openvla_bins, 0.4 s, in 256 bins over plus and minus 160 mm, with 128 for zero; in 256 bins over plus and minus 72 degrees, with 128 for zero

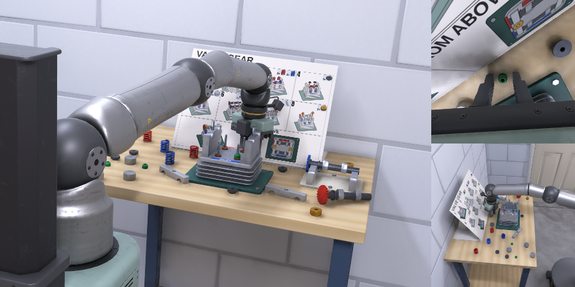R 89 44 1684, -8 95 29, 69 26 -67, 30. Camera 545, 8 -95 -29

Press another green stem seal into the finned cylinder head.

128 128 128 129 127 128 0
